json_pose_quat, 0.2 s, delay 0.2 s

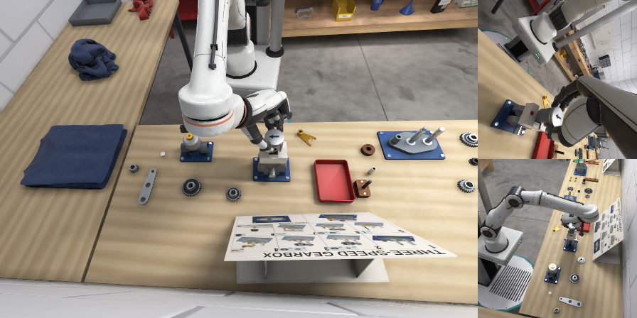R 561 210 206, 5 44 -89, -100 9 -1, 45, tips 22 31 177, 34 96 178, 9 99 178, -14 61 80, -31 60 73. Camera 921 226 721, -46 -16 -87, -19 98 -8
{"arm": {"position": [0.561, 0.210, 0.206], "rotation": [0.172, -0.657, 0.718, 0.153], "gripper": 0.045, "thumb": [0.022, 0.031, 0.177], "index": [0.034, 0.096, 0.178], "middle": [0.009, 0.099, 0.178], "ring": [-0.014, 0.061, 0.080], "little": [-0.031, 0.060, 0.073]}}

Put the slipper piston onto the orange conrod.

{"arm": {"position": [0.561, 0.210, 0.193], "rotation": [0.172, -0.657, 0.718, 0.152], "gripper": 0.031, "thumb": [0.023, 0.051, 0.173], "index": [0.033, 0.087, 0.176], "middle": [0.009, 0.089, 0.175], "ring": [-0.014, 0.062, 0.079], "little": [-0.031, 0.059, 0.073]}}
